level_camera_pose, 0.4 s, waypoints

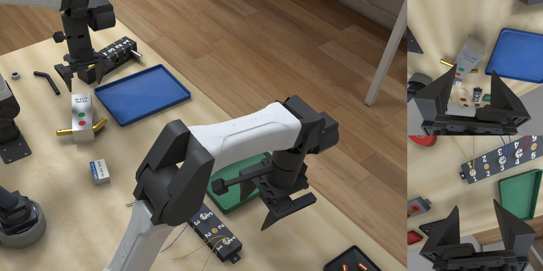R 133 766 527, -5 100 3, -49 -5 87, 75. L -284 788 934, 12 94 -31, 86 6 51, 75. Camera 881, 3 72 69, 100 -4 0
R533691382495600503451495587075 L429697483512594469586506551075

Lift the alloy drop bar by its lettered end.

L426698480509593464597501525075
